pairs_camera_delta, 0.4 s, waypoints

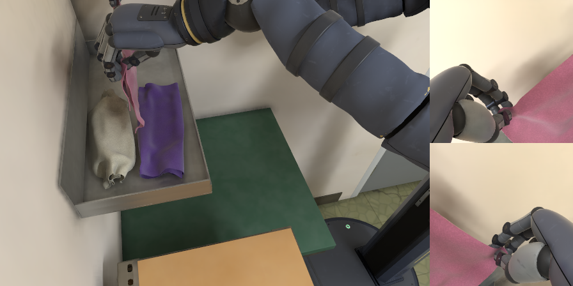R -187 -283 633, -45 59 67, -87 -13 -47, 0, tips 15 51 120, 26 56 126, 4 57 126, -13 51 122, -28 53 109. L -137 -122 496, -44 47 76, 89 35 30, 0, tips 18 -46 121, 23 -58 126, 5 -56 125, -13 -51 122, -28 -53 109. Camera 818, -1 -64 -76

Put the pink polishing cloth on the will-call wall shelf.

R: position x=-2 y=+16 z=+18 rotation rx=+0.6 ry=+1.7 rz=-0.8 thumb thumb_x=+4 thumb_y=+21 thumb_z=-12 index index_x=-6 index_y=-18 index_z=-8 middle middle_x=+0 middle_y=-10 middle_z=-5 ring ring_x=+0 ring_y=+1 ring_z=+0 little little_x=+0 little_y=+1 little_z=+0 | L: position x=-1 y=+14 z=+16 rotation rx=+0.1 ry=-0.4 rz=+0.9 thumb thumb_x=+2 thumb_y=-24 thumb_z=-13 index index_x=-3 index_y=+19 index_z=-9 middle middle_x=+0 middle_y=+9 middle_z=-5 ring ring_x=+0 ring_y=+0 ring_z=+0 little little_x=+0 little_y=+0 little_z=+0
